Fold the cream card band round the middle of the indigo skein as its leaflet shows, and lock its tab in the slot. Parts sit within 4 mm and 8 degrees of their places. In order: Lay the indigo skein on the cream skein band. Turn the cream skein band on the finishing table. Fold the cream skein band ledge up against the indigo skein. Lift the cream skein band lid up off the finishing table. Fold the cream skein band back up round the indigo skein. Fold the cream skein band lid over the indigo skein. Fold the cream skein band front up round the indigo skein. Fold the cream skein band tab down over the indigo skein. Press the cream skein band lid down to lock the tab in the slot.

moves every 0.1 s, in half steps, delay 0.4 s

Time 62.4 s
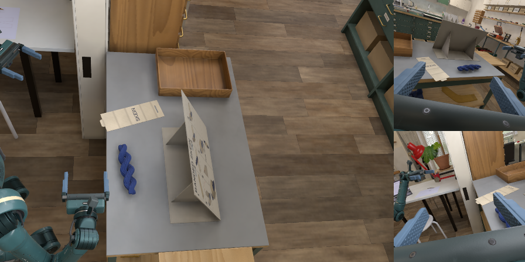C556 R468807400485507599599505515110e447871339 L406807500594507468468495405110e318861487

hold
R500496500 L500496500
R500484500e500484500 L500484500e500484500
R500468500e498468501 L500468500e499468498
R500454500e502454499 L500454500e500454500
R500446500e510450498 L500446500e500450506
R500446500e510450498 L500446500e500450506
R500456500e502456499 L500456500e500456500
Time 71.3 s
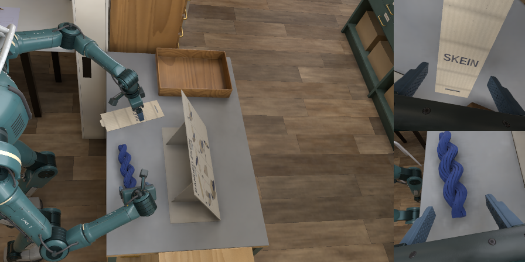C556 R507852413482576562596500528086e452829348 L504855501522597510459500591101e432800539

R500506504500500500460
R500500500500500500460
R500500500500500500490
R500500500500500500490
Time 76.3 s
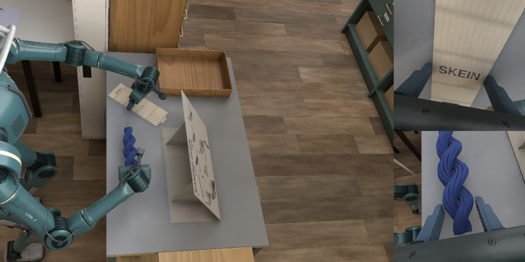C556 R503851433488577563598500518053e452834358 L502862516479597512450500414089e439806524

R498498516500504500500 L502498499502494499514
R499498520 L496488502500500494500
R500500522500504500500 L489480505497500486500
R500500526502506499500 L480482508493500477500
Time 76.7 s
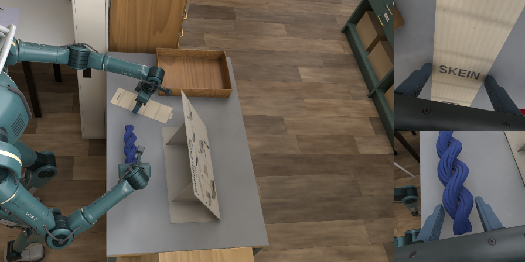C556 R503852435490577564599500516053e452834359 L506862514477597507470500405095e444804518

R498498533502508499500 L471492509489500468500
R497498546500510500500e499508535 L468498511488500464500e414548574
R496498560500512500500 L466498512488500464500
R497498572500514500500 L468496511489500463500
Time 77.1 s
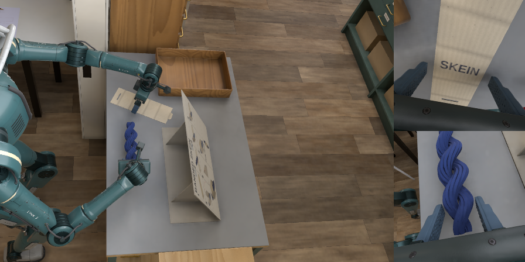C556 R503852439491577563599500513053e453835361 L505859514483598506470500404104e441805523

R498498579502516499500 L468496511489500463500
R496498586502518499500 L470494510488500464500
R495498593500520500500e498504570 L468494511488500464500
R495498595500520500500 L467494509488500464500
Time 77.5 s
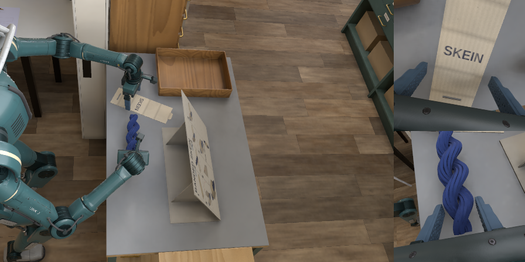C556 R503851450496577564600500506053e453836368 L498858517509600497470500404104e424814538

R495498595502520499500 L467494509488500464500
R497500592502520499500 L468494511489500463500
R495498588502518499500 L470492510490500465500
R495498584500518500500 L473494509491500471500
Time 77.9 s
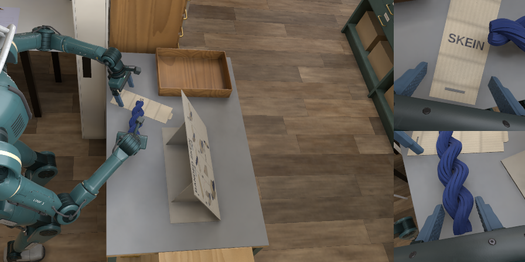C556 R502851469505577564600500492053e453837380 L491857519535593489471500404104e405818549

R497500577500516500500 L479494506493500477500
R499510556502512499500e505484533 L488496503495500487500
R499522535502508499500e510488509 L496498500498500494500
R500524515e510492494
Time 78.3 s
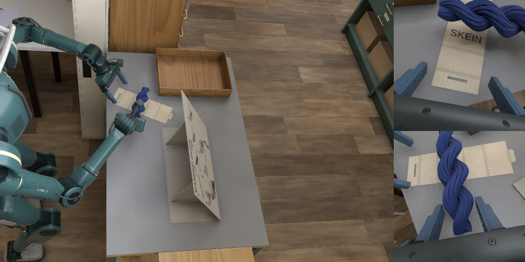C556 R501851488513577563598500479053e453835395 L484855521557580483471500404104e384817555

R500520504e507496491
Re503500492
R501506497
hold
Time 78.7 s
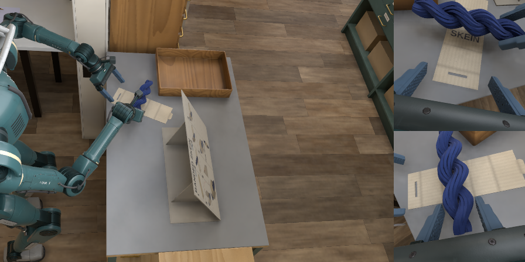C556 R501854499519577561596500471053e454831403 L482855521564574480471500404104e376814557

hold
R496510500 L502518499500502500497
R494522500498500501500 L502536499500504500500
R496526500496500502500 L502542499
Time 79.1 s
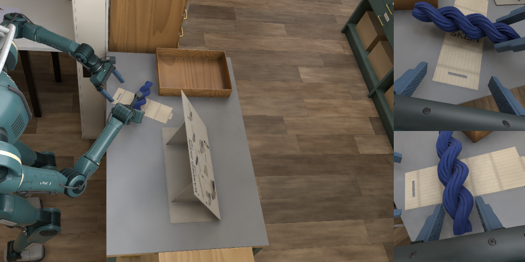C556 R501856499518577561596500471053e455831402 L482855521564574480471500404104e376815557

R498520501 L502530499
R499516498496500502500 L500518500
hold
hold
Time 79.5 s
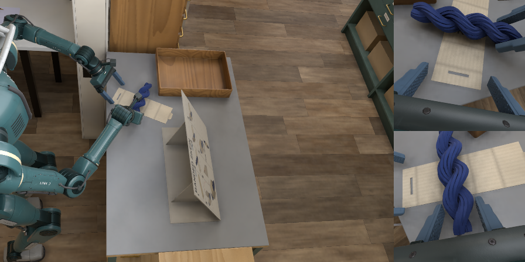C556 R500859499518577561596500471053e454831401 L482860521563574479469500405101e376816556

L500510500499500503500
L500510500501500502484
hold
hold
hold
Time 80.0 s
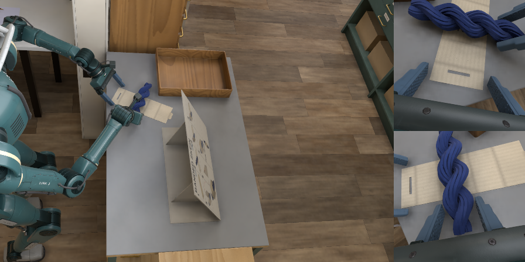C556 R500859499519577561596500471053e454831402 L483861521564574480469501405101e376817555

R499514498
L501506502501500502495
L501500502502500504500
L501496502505500511500
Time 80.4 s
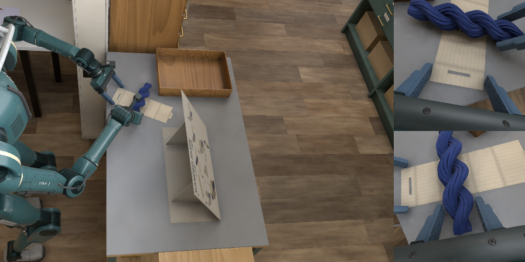C556 R500859499519577561596500471053e454832402 L483861521564574479469501405089e376817555

L502490499508500519500
L504484498508500525500
L504482500509500529500
L506482500511500532500
L508482499512500534500
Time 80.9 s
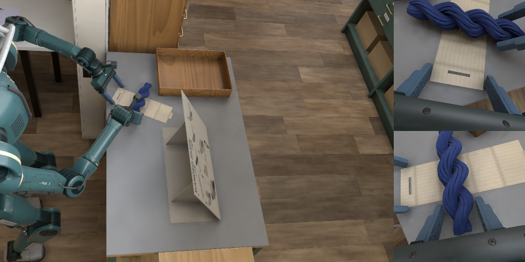C556 R500859499519577561596500471053e454832401 L483861521560577481469501405089e377817555

L509482496511500532500
L511482495512500530500
L511484495513500531500
L513484495510500530500
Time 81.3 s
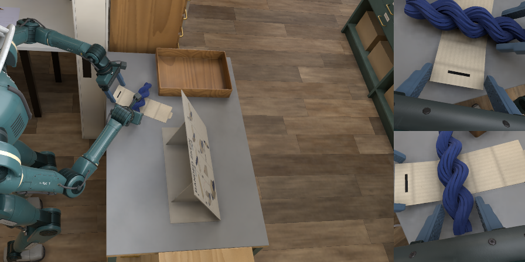C556 R500859499519577561596500471053e454832402 L483857521541590487469501405089e389817554

L516482496508500525500
L517482495506500515500
L511490495
hold
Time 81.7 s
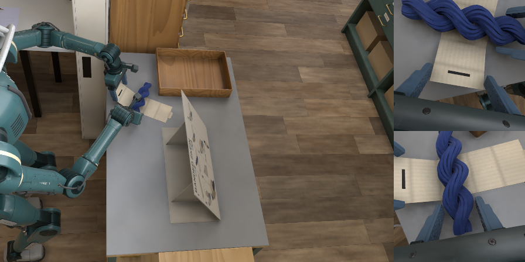C556 R500859499519577562596500471053e454832401 L485853520518598495469501405089e405815550

L502500499500502500500
hold
hold
L502502499
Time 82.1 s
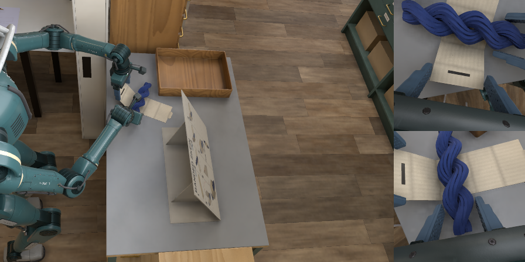C556 R500859499518577562596500471053e454832401 L488850520509600498469501405089e415813547

L502502499500502500510
hold
hold
hold
